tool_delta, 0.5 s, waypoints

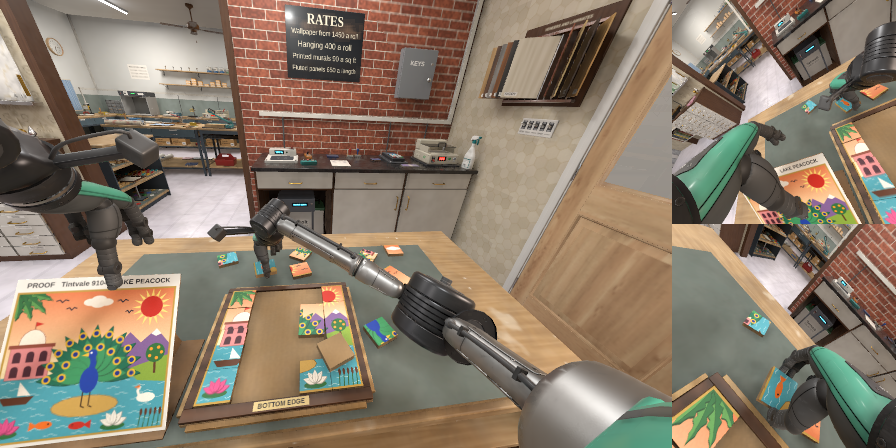R -177 400 491, 0 100 0, -40 0 92, 52, tips 15 14 124, 23 81 125, 6 81 125, -10 40 61, -21 40 55. L -301 216 276, 0 100 -1, 36 -1 -93, 94, tips 15 8 124, 23 -102 125, 7 -101 125, -10 -40 66, -21 -39 59. Base. Camera 466, 2 47 88, 100 -5 0

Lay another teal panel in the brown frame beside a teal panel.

R524363497500500426485t500508499i500496500m500495499r500501496l499501497 L500500500500500500499t499500500i500500500m500501501r500500500l500500500 B500500500
